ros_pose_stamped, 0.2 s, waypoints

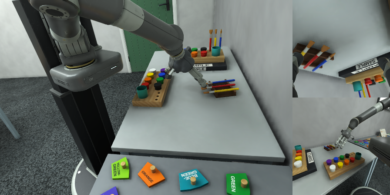R 409 340 110, -4 55 -83, -97 18 16, 143, tips 0 -84 177, 30 124 157, 0 82 179, -30 124 157. Base. Camera 827 -374 530, -61 59 -53, 75 65 -14
pose: {position: {x: 0.4095, y: 0.3401, z: 0.1098}, orientation: {x: -0.593, y: 0.752, z: 0.237, w: 0.163}}
gripper: {position: 0.1426}
thumb: {thumb_x: 0.0000, thumb_y: -0.0842, thumb_z: 0.1768}
index: {index_x: 0.0303, index_y: 0.1241, index_z: 0.1574}
middle: {middle_x: 0.0000, middle_y: 0.0817, middle_z: 0.1786}
ring: {ring_x: -0.0303, ring_y: 0.1245, ring_z: 0.1572}
base: {forward: 0.0000, left: 0.0000, turn_left: 0.000}

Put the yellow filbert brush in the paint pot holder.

pose: {position: {x: 0.4176, y: 0.3439, z: 0.1107}, orientation: {x: -0.577, y: 0.765, z: 0.231, w: 0.167}}
gripper: {position: 0.1259}
thumb: {thumb_x: 0.0000, thumb_y: -0.0756, thumb_z: 0.1757}
index: {index_x: 0.0303, index_y: 0.1245, index_z: 0.1570}
middle: {middle_x: 0.0000, middle_y: 0.0710, middle_z: 0.1781}
ring: {ring_x: -0.0303, ring_y: 0.1249, ring_z: 0.1568}
